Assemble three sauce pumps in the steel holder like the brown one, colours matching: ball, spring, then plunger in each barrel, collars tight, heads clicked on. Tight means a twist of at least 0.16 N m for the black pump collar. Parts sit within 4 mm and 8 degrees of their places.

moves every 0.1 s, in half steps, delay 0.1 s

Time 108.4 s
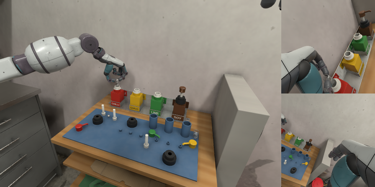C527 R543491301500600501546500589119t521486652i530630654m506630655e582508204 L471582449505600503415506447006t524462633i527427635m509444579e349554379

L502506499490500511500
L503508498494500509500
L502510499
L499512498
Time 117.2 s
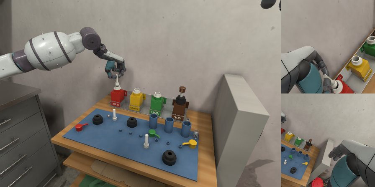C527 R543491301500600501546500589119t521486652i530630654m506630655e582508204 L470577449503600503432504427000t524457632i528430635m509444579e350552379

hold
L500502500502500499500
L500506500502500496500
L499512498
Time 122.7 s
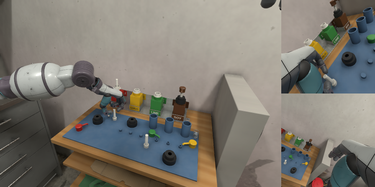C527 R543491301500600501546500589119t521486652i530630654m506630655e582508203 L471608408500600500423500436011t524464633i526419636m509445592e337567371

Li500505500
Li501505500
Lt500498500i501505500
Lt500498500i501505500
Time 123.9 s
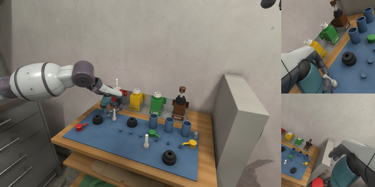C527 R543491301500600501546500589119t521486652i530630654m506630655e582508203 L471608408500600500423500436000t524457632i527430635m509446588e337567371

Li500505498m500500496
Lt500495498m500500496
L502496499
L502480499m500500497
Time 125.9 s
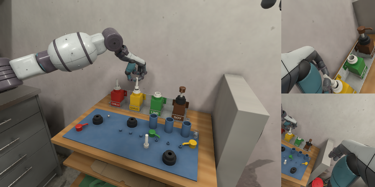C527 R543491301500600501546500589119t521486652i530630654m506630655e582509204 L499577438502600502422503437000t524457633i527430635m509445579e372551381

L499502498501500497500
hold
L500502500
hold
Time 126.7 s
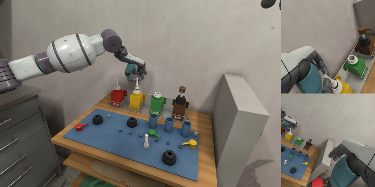C527 R543491301500600501546500589119t521486652i530630654m506630655e582509204 L499578438505600502422506437000t524457633i527430635m509445579e371552381

L500520500
L500520500
L500520500
L500518500
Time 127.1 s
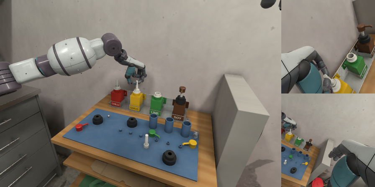C527 R543491301500600501546500589119t521486652i530630654m506630655e582509204 L499582438505600502422506437000t524457633i527430635m509445579e370555380

L500512500
hold
hold
hold
hold
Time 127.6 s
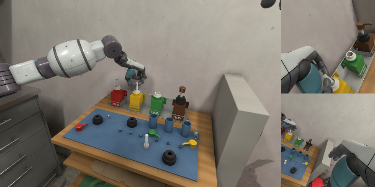C527 R543491301500600501546500589119t521486652i530630654m506630655e582509204 L499584438505600502422506437000t524457632i527430635m509445579e370556380

Lt501497499i501504498m500499499
Lt500499500i500502500m500500499
Lt500501500i500499500m500501500
Lm500501501
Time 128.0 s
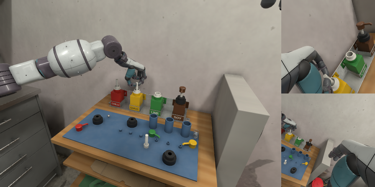C527 R543491301500600501546500589119t521486652i530630654m506630655e582509204 L499584438505600502422506437000t524457633i527430636m509444579e370556380

Lt500501500i500499500
Lt500501500i500499500
Lt500503500i499497500
Lt501507501i499492500m500500504
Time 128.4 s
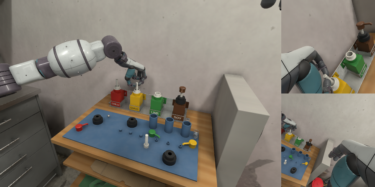C527 R543491301500600501546500589119t521486652i530630654m506630655e582509204 L499584438505600502422506437002t523459633i527428636m509445580e370556380

Lt500505500m500500507
Lt500502500i499496499m500500507
Lt500498500m499500508
Lm499500506
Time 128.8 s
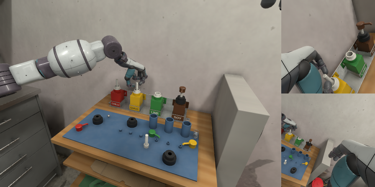C527 R543491301500600501546500589119t521486652i530630654m506630655e582509204 L499584438505600502422506437011t524464633i526421636m509446586e370556380

Lm500500505
hold
hold
L496474498t500503500i499497500
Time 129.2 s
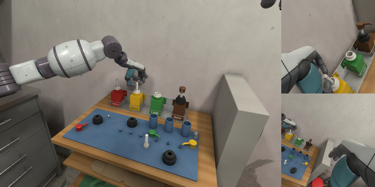C527 R543491301500600501546500589119t521486652i530630654m506630655e582509204 L499584438505600502422506437009t524462633i526421635m509446592e370556380

L489454493500502500500
L465458477500514500500i500498500e462480502
L442482458499526503500
L435500458499532503500
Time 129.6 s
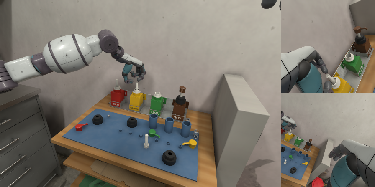C527 R544491301500600501546500589119t521486652i530630654m506630655e582508204 L494577434505600502418505443012t524465633i526418635m509446593e367553381

L441516461497536502500
L451526466497538502500
L456528470498538504500
L461530470498538504500
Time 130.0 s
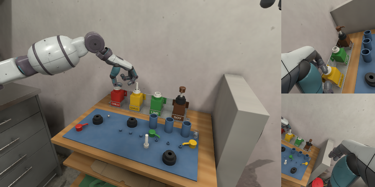C527 R543491301500600501546500589119t521486652i530630654m506630655e582508203 L482580426504600501406504465013t524465633i526418635m509446593e354555379

L460532473499536503500
L460536473498536501500
L460540473499538503500
L464546475498538504500e479512492
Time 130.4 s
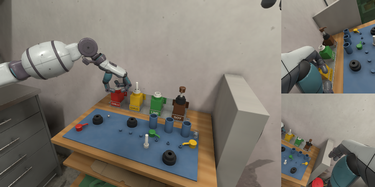C527 R543491301500600501546500589119t521486652i530630654m506630655e582508203 L474587420503600500400503491013t524465633i526418635m509446593e347559377

L466552474498536504500
L465560477499536503500
L468570478499536503500
L475574482499528503500
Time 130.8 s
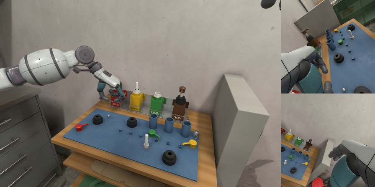C527 R543491301500600501546500589119t521486652i530630654m506630655e582508203 L466598415501600500402501517013t524465633i526418635m509446593e342563374

L484568489499518503500
L492542495
L499516498
hold
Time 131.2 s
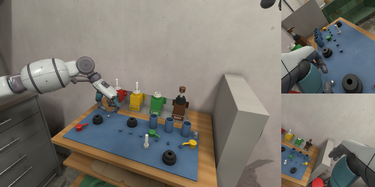C527 R543491301500600501546500589119t521486652i530630654m506630655e582508203 L463610413500600500404500528013t524465633i526418635m509446593e341568372

hold
L500522500
L500544500e497512495
L500548500
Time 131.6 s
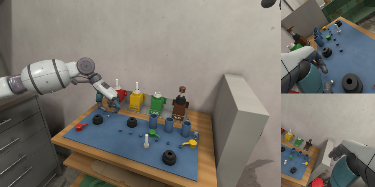C527 R543491301500600501546500589119t521486652i530630654m506630655e582508203 L464613413499600500404499528013t524465633i526418635m509446593e341569372

L499534503
L500518500
hold
hold
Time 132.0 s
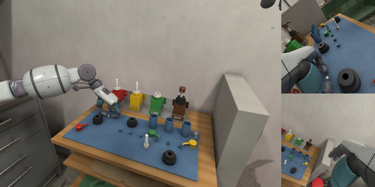C527 R543491301500600501546500589119t521486652i530630654m506630655e582508204 L464619413499600500404500528013t524465633i526419635m509446593e341571371

hold
Lt501498500i500501501
Lt500495500i500504501
hold
Lt500497500i501505500
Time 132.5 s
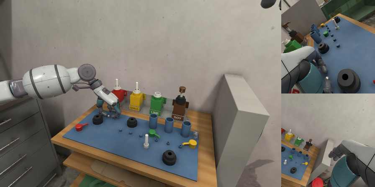C527 R543491301500600501546500589119t521486652i530630654m506630655e582508204 L464618413500600500404500528009t524462633i526420635m509446593e341571371

Li501505500
Li500505500
Lt500498500i500505500
Lt500497500i500505500
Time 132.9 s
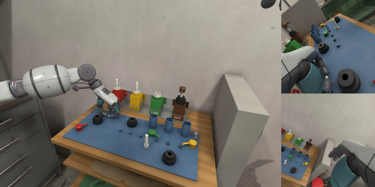C527 R543491301500600501546500589119t521486652i530630654m506630655e582508204 L464618413499600500404500528004t524460633i527426635m509446593e341571371

Lt500496500i501505500
Lt500500499i500501500
Lt500499499i500502499m500500498
Lt500498498i500502498m500501496
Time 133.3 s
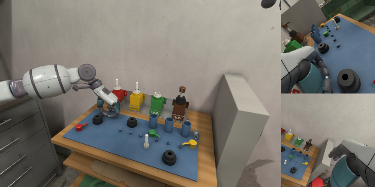C527 R543491301500600501546500589119t521486652i530630654m506630655e582508204 L464618413499600500404499528002t524459633i527428636m509446593e341571371

Lt501496499i501503499
Lm500500496
Lm500500496
Li500503499m500500496
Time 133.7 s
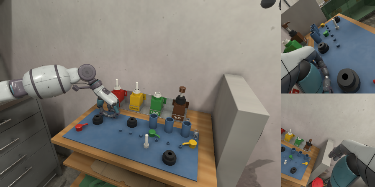C527 R543491301500600501546500589119t521486652i530630654m506630655e582508204 L463619413499600500404499528000t524458633i527429635m509446588e341571371

Lm500500496
L500498500m500500496
L501480502
L507460503500498500500m500499498
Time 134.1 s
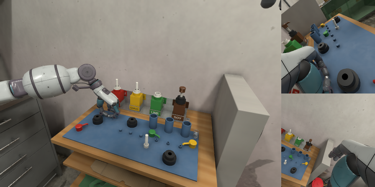C527 R543491301500600501546500589119t521486652i530630654m506630655e582508204 L463618413499600500404499528000t524458633i527429635m509446583e341571371

L527436507500492500500
L550426509500488500500
L575426515500482500500e557468524
L589438519500478500500e571468525
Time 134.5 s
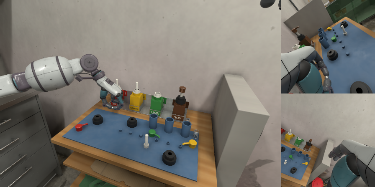C527 R543491301500600501546500589119t521486652i530630654m506630655e582508204 L470605415499600500402500522001t524458633i527429635m509445581e345567374

L598446522500474500500
L599452524502474499500
L601456523502474499500
L603460524502472499500
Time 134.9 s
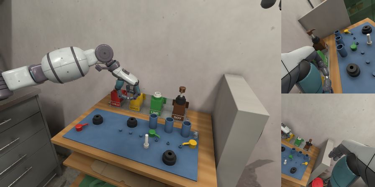C527 R543491301500600500546500589119t521486652i530630654m506630655e582508204 L491594419499600499400499504001t524458633i527429635m509445581e362561378

L608466523502472499500
L608472523502472499500e598466503
L603480524503472501500
L593488523504474500500
